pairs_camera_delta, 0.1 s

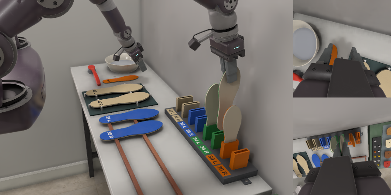R 241 -60 836, 25 82 52, 34 43 -84, 9. L -30 -161 1426, 34 58 74, 44 60 -67, 60. Base. Camera 598, 0 -89 -46

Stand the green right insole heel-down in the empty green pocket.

R: position x=+0 y=+0 z=+0 grip=-9 | L: position x=-37 y=+5 z=+13 rotation rx=-6.0 ry=-2.4 rz=+6.8 | base forward=+0 left=+0 turn_left=+0.0
